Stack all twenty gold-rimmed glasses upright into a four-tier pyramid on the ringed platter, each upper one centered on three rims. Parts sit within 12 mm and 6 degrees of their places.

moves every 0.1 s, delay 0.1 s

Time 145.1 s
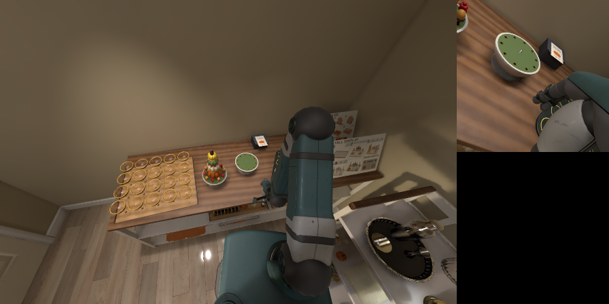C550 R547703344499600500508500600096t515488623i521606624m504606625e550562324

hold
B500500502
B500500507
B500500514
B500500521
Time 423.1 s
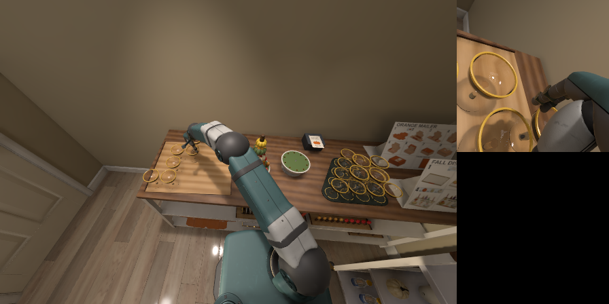C550 R440677410507600505436500576096t515491624i521603625m504603625e501582323

R500509500
R500517500
R500520500
R500518500
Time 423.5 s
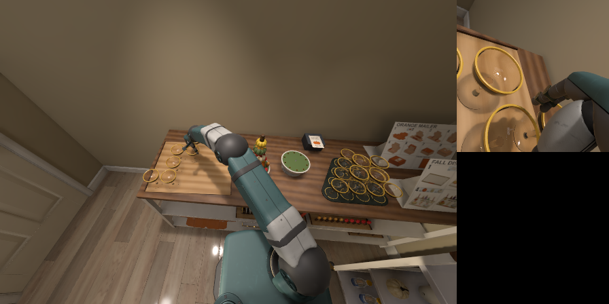C550 R440683410507600505436501576096t515491624i521603625m504603625e500586324

R500510500
hold
R501500500
hold
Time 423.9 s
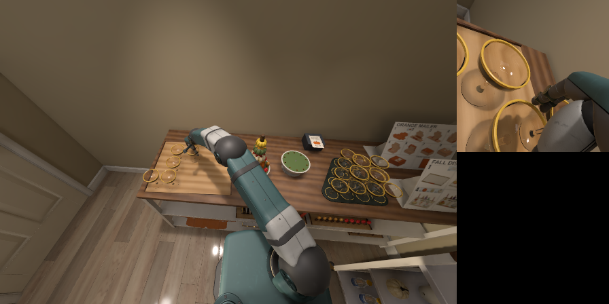C550 R440685410507600505436500576096t515491624i521603625m504603625e500588325

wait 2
Rt500507500i500496500m500494500
hold
Ri500496500m500494501
Rt500506500i500496499m500494500
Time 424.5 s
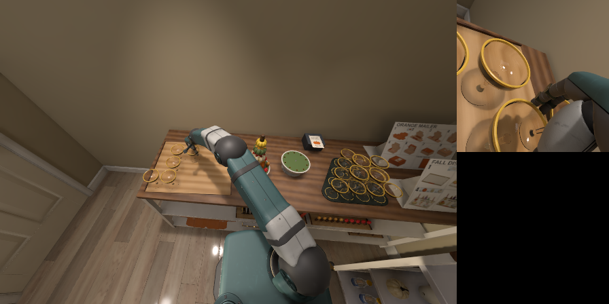C550 R440685410507600505436500576085t515498624i521598625m504598625e500588325

Rt500507500i500495500m500494500
Rt500507500i500495500m500495500
Rt500502500i500494500m500495500
Rt500505500i500497500m500498500
Rt500513501i500493501m500497500
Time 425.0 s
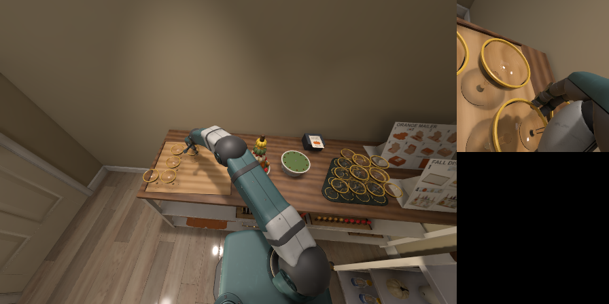C550 R440685410507600505436500576077t515501624i521593625m504592625e500588325

Rt501522500i499490501m500495500
Rt501522500i499488501m500494500
Ri499486501m500492500
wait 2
R501486500t501521499
R502470500
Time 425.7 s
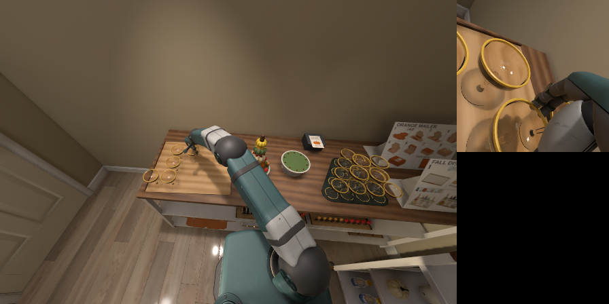C550 R440685410507600505436501576074t515504624i521593626m504592625e500586324

R507455501501501500500
R514449502500502500500
R522449504500503500500
R530453505500504500500
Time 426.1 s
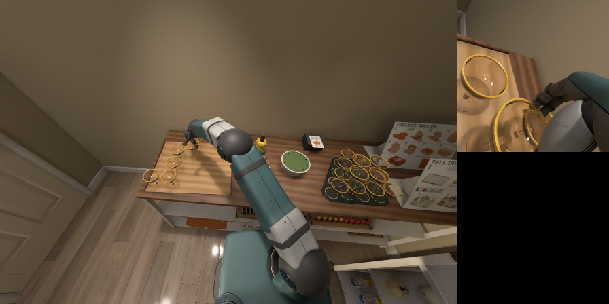C550 R444666411507600506437500578074t515504624i521593626m504592625e506573320

R539461507500506500500
R546470508499507500500
R551479509499508500500
R554485510500508499500
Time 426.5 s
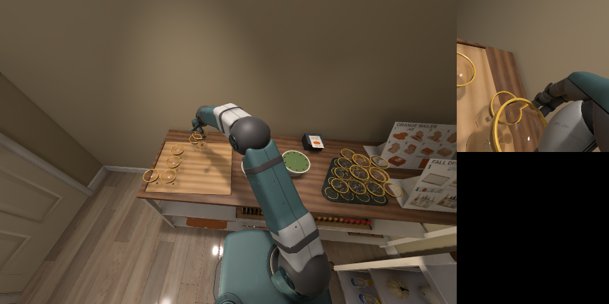C550 R461651414507600505445500583074t515504624i521593626m504592625e515562317

R556489510500508499500
R557491510500509500500
R557491509500509500500
R557491508500509500500t500521499
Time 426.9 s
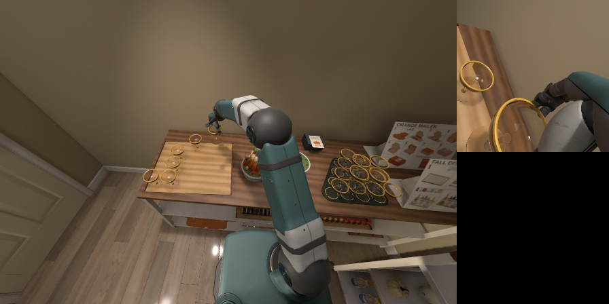C550 R485646418508600504456500590074t515504624i521593626m504592625e525556316

R557491506499509500500
R557491504499509500500
R558491502500509500500
R558490500500510500500
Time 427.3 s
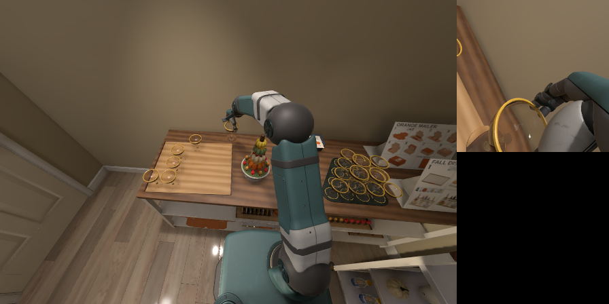C550 R509642421508600503469500595074t515504624i521593626m504592625e534552314

R558491497500510500500
R558491496500509500500
R557491494500509499500
R557490492500510500500
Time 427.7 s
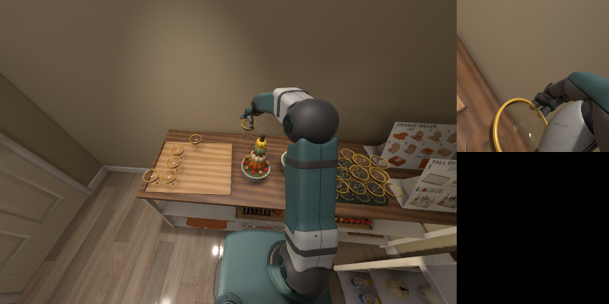C550 R536638419508600502485500599074t515504624i521593626m504592625e543548310

R557490490500510500500
R557491489499510500500
R557491488499510499500
R556491486500510499500
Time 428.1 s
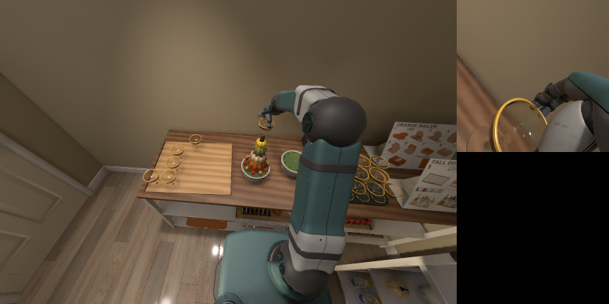C550 R557635416508600500498500600074t515504624i521593626m504592625e550545306

R556490485500510499500
R556490484500510500500
R556491483500510500500
R555491481500510500500
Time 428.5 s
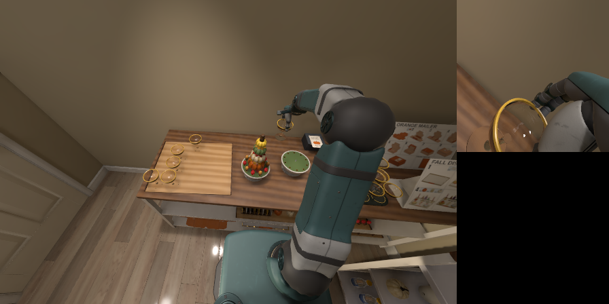C550 R580631409508600499513500599074t515504624i521593626m504592625e557543301

R554491480500510500500
R554491479500510500500
R555490478500510499500
R554490478500510500500
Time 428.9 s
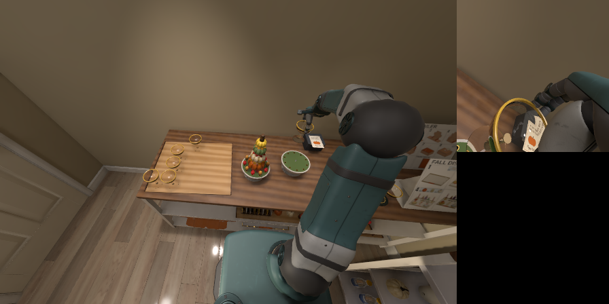C550 R603627401508600498529500596074t515504624i521593626m504592625e563542297

R553491477500510500500
R553492476500510500500
R553491474500510500500
R552491474500510500500
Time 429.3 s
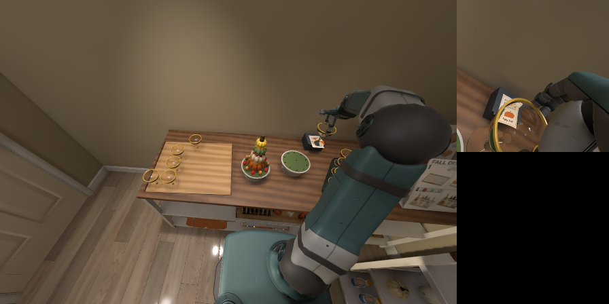C550 R625623392507600496543500590074t515504624i521593626m504592625e569542294

R551491474500510500500
R551491473500510499500
R552491472500509499500
R551492472500509500500
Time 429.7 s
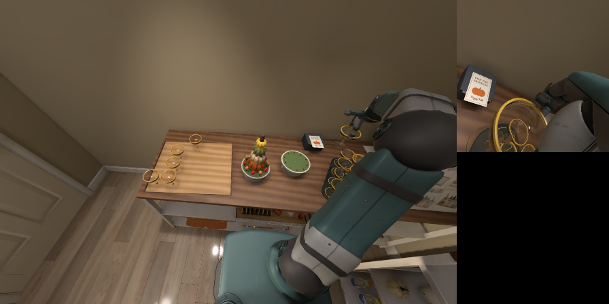C550 R647620381507600495556500583074t515504624i521593626m504592625e576543292

R551491473500509500500
R550491473500509500500
R551491472500509500500
R551491472500509499500
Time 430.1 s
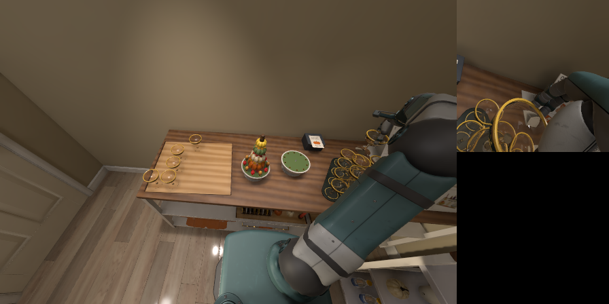C550 R668616370506600494567501574074t515504624i521593626m504592625e585548291

R551491473500508499500
R550493473500508499500
R549499473500508500500
R547507473500508500500
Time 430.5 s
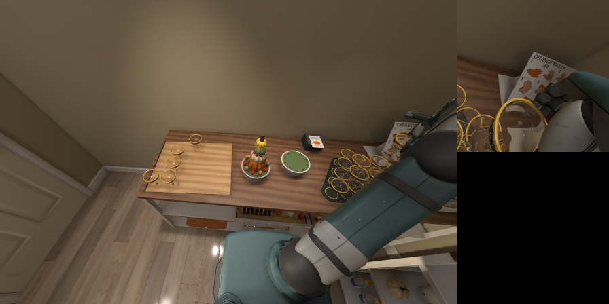C550 R690613359505600493576500565074t515504624i521593626m504592625e596556291

R539524478500506499500
R528540484500504499500
R517550491
R509554495500501499500
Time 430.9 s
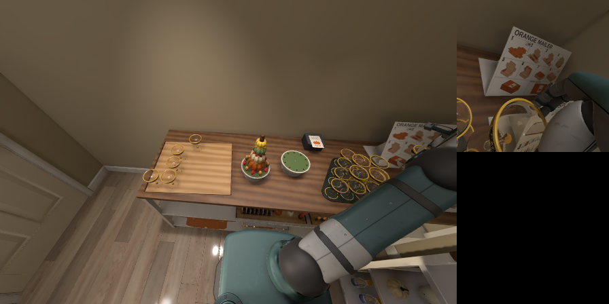C550 R705625351505600493581501559074t515504624i521593626m504592625e605565291

R503555497
R500553499
R499543500500500500500
R499530500
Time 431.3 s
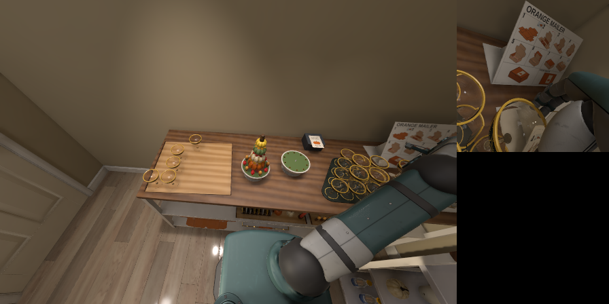C550 R707649350505600493581500558074t515504624i521593626m504592625e609571293

R499515500
hold
R500499500
hold
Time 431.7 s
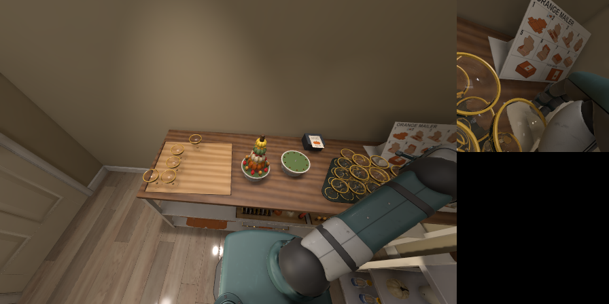C550 R706655350505600493581500558074t515504624i521593626m504592625e610573293

hold
hold
hold
R499499499
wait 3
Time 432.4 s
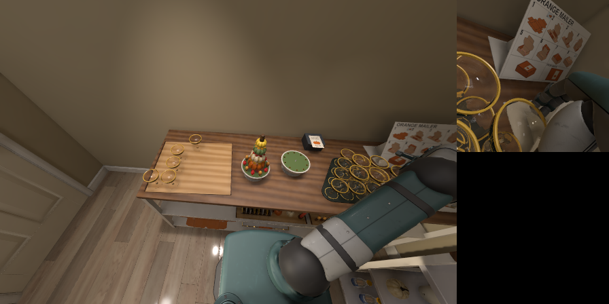C550 R706654350505600493581500558074t515504624i521593626m504592625e609572293

R500506500
R499512500
R499513500
R500511500
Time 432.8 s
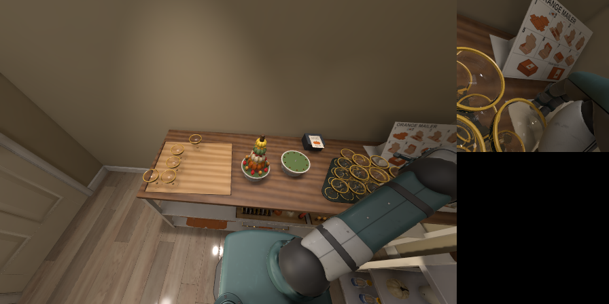C550 R706659350505600493581500558074t515504624i521593626m504592625e610574294

R499507500
hold
hold
Rt500510500i500493501m501496500
Rt501500500i500500501m500499500
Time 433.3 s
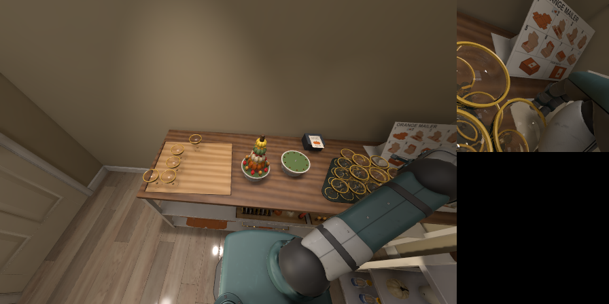C550 R706660350505600493581500558076t515502624i521594626m504593625e610574294

Rt500498500i500502500m500502500
Rt500496500i500504500m500504500
Rt500489500i500510499m500511500
Rt500488499i500510498m500511500
Rt500492499i500505499m500507499
R500500500
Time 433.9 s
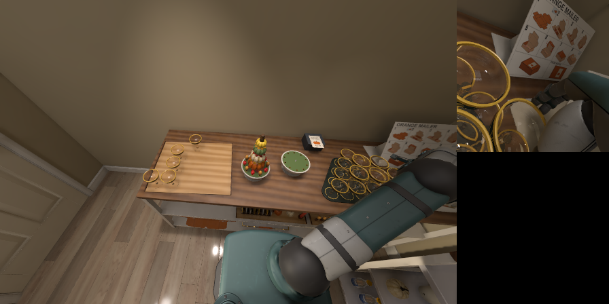C550 R706660350505600493581500558096t515491624i521604625m504604626e610574294

Rm500499500
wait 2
R500486500
R496473503
R482470512501498500500
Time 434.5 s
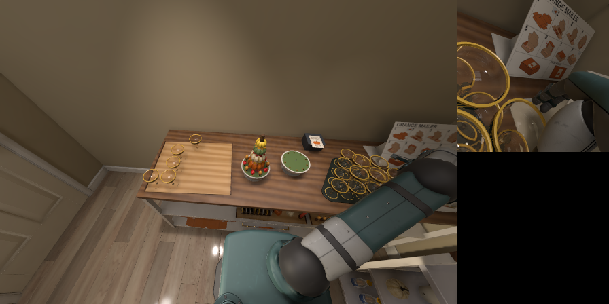C550 R706656350505600493581500558096t515490623i521604625m504603625e609572293

R468476523502497501500
R460486530502496501500
R456495533502495501500
R455500533503495501500
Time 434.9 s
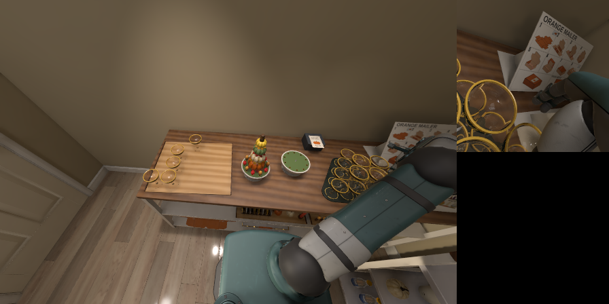C550 R692648360505600496578499562096t515490623i521604625m504603625e600562296

R454501533503495502500
R454501534502495502500
R454501534502495502500
R454501534503495502500
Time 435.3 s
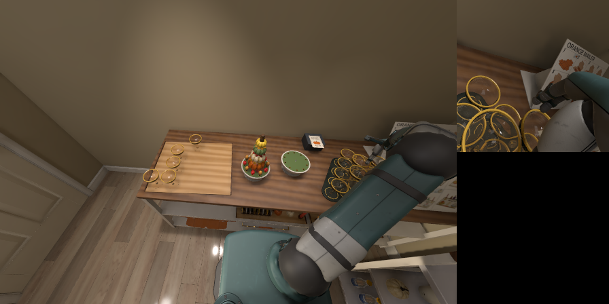C550 R672648374503600500573498568096t515490623i521604625m504603625e591557300

R454500534503495502500
R454501534502494502500
R454501534502494502500
R454501534503494502500
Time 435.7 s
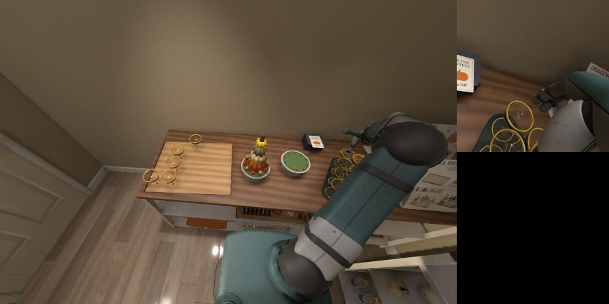C550 R650649389500600504567497574096t515490623i521604625m504603625e584555304

R454500534503494502500
R453501533502494502500
R453501532502494502500
R452501531502495502500
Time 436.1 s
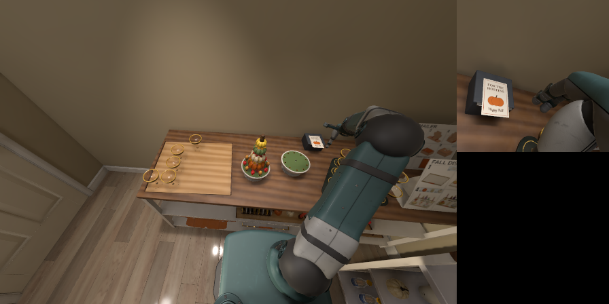C550 R633649402497600507561496579096t515490623i521604625m504603625e577555309

R451501530502495502500
R451501530502494502500
R451500529502494502500
R450500528502495503500
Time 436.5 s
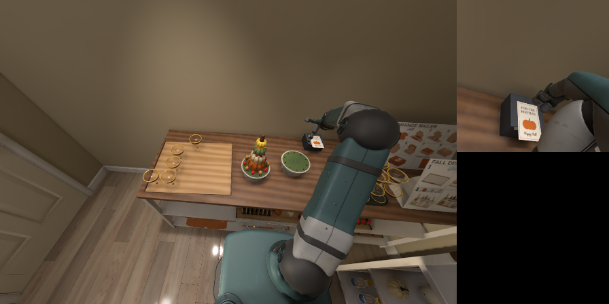C550 R612650414493599509554496584096t515490623i521604625m504603625e570556314

R450501526502495503500
R449502525502495503500
R449501525502495503500
R448500523502495503500
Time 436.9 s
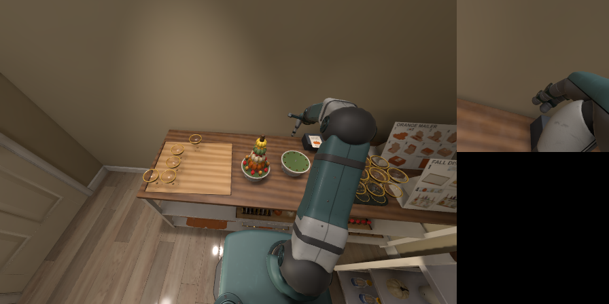C550 R591650425488599511547496588096t515490623i521604625m504603625e563558319

R447501522502495503500
R447501520502495503500
R447501519501495503500
R446501517501495503500
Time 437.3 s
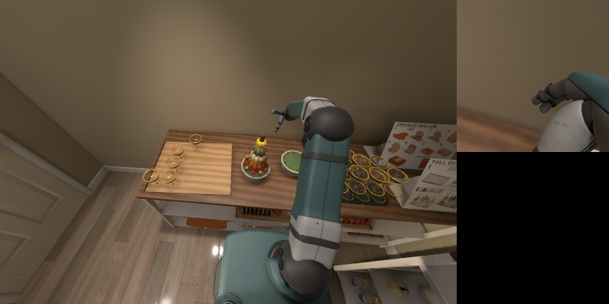C550 R569650434483598512540496591096t515490623i521604625m504603625e555561323

R445501516501495503500
R445501514502495503500
R445501512502495503500
R445500510501495503500
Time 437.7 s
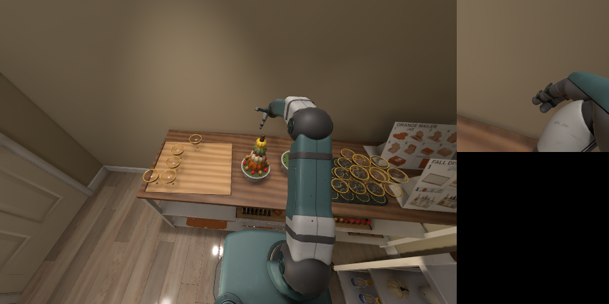C550 R545651440478597512533496594096t515490623i521604625m504603625e546565326

R444501508500495503500
R444501506501495504500
R443501504501496504500
R443501502501495504500
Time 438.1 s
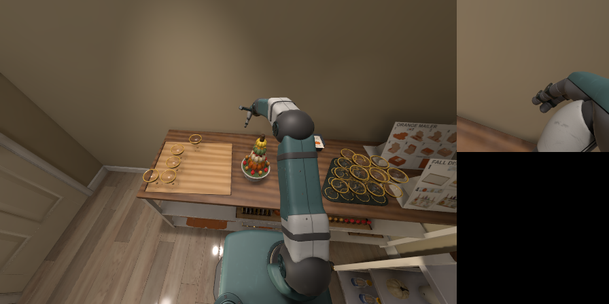C550 R521651443473596511527496596096t515490623i521604625m504603625e537568328

R444501500500495503500
R444501497500495503500
R444500495500495504500
R444500494500495504500
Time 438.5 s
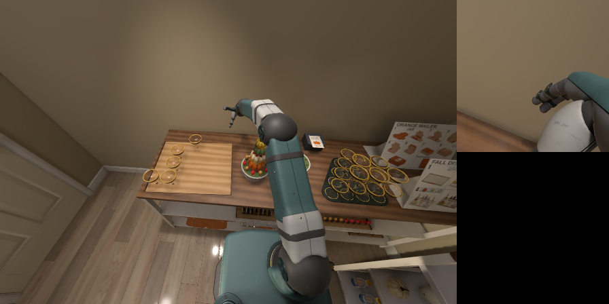C550 R497652443467594509520497598096t515490623i521604625m504603625e528571329

R444502493500495503500
R444501492500495503500
R444501492500495504500
R445505492500496504500
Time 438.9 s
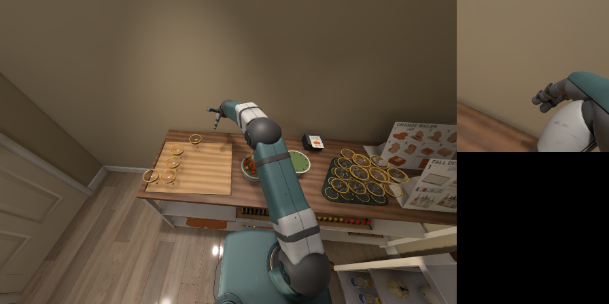C550 R473652439463593506512499599096t515490623i521604625m504603625e519576329

R446510492500496503500
R449519493500496503500
R454528494500496503500
R464539495
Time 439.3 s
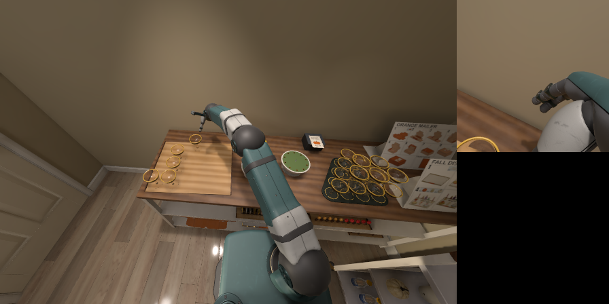C550 R449660436458591503506500600096t515490623i521604625m504603625e509587330

R475544496500498502500
R487539497
R495529499
R499515500
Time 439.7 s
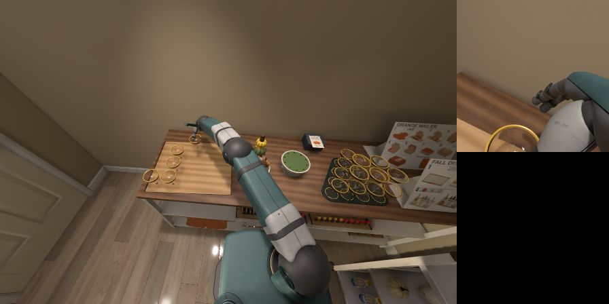C550 R442675435456590502504500600096t515490623i521604625m504603625e506600332

hold
hold
hold
hold
hold
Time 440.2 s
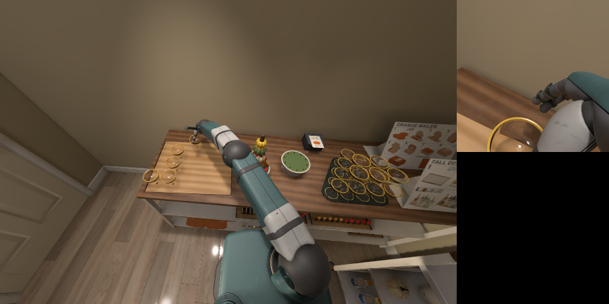C550 R441677435456590502504500600096t515490623i521604625m504603625e505601332

R501500501
hold
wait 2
R500509500
R500518500
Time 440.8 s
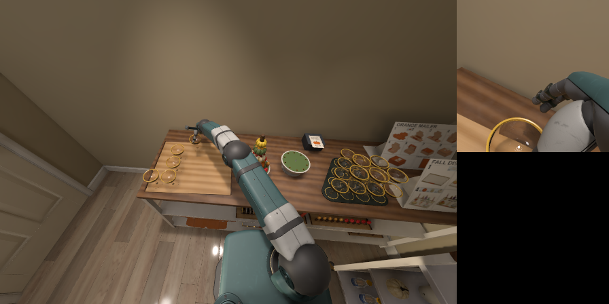C550 R441678435456590502504500600096t515490623i521604625m504603625e505602332

R500521500
R500517500
R500510500
R501504500
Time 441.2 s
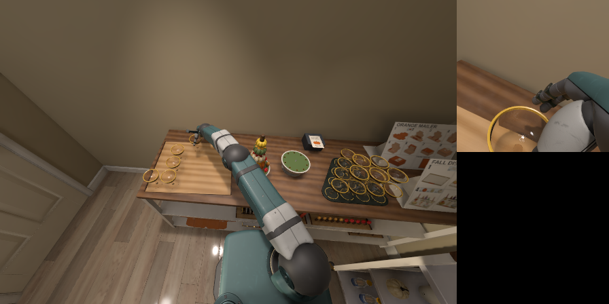C550 R441686435456590502504500600096t515490623i521604625m504603625e505608333

hold
hold
Rt501508501i500493501m500495500
R500500500i500492501
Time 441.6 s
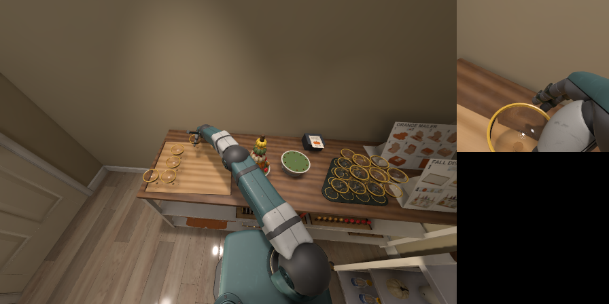C550 R442686435456590502504500600096t515491624i521602625m504602625e505608333

Rt500507501
Rt500505500i500496500m500495500
Rt500504500i500496500m500495500
Rt500504500i500496500m500495500
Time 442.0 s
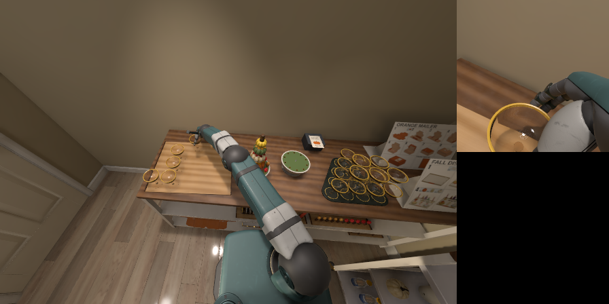C550 R442686435456590502504500600081t515500624i521595626m504596625e505608333

Rt500499500i500501500m500495500
Rm500495500
Rm500495500
Rm500495500
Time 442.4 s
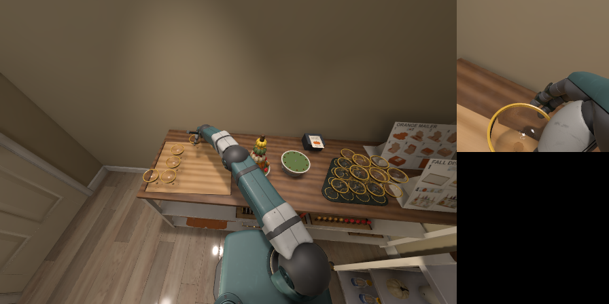C550 R442686435456590502504500600080t515498624i521596625m504590625e505608333

Rt500503500i500498500m500499500
Rt500511501i500494501m500498500
Rt501519501i499489501m500496500
Rt501520501i499489501m500494499
Ri499488500m501492499
